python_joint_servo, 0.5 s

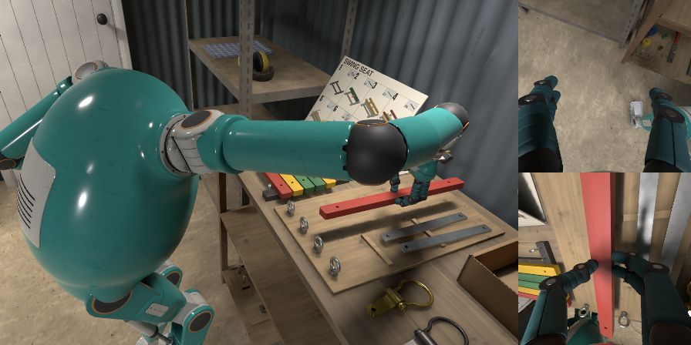R joints 130 104 -113 90 -60 74 -65, 485 -464 923, 9 25 -97, -34 -90 -26, 17, tips 0 -18 143, 12 17 145, -12 17 145. L joints -36 18 8 127 -149 37 -100, 163 372 583, 51 0 -86, 0 -100 0, 126, tips 0 75 145, 12 -74 147, -12 -74 147. Torso joints 394. Base. Camera -251 -755 1441, 56 62 -55, 75 -66 3
right.servo_j([2.274, 1.822, -1.968, 1.574, -1.043, 1.291, -1.131])
right.gripper.move(0.017)
right.move_thumb(0.000, -0.018, 0.143)
right.move_index(0.012, 0.017, 0.145)
right.move_middle(-0.012, 0.017, 0.145)
left.servo_j([-0.637, 0.310, 0.147, 2.211, -2.599, 0.647, -1.751])
left.gripper.move(0.126)
left.move_thumb(0.000, 0.075, 0.145)
left.move_index(0.012, -0.074, 0.147)
left.move_middle(-0.012, -0.074, 0.147)
torso.move(0.394)
base.move(0.000, 0.000, 0.000)

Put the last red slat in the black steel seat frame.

right.servo_j([2.274, 1.923, -1.924, 1.740, -1.048, 1.362, -1.334])
right.gripper.move(0.002)
right.move_thumb(0.000, 0.012, 0.127)
right.move_index(0.012, -0.005, 0.135)
right.move_middle(-0.012, -0.004, 0.136)
